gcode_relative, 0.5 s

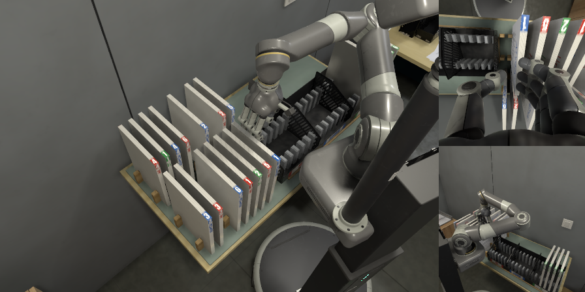R 327 209 363, -1 5 -100, -30 95 5, 21, tips 0 -23 176, 30 21 178, 0 21 178, -30 21 178. Base. Camera -269 612 1261, 53 -23 -82, -42 -91 -2

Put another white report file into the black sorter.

G91 G1 X-32.4 Y87.2 Z-20.2 A0.0 B0.0 C0.0 S21.4
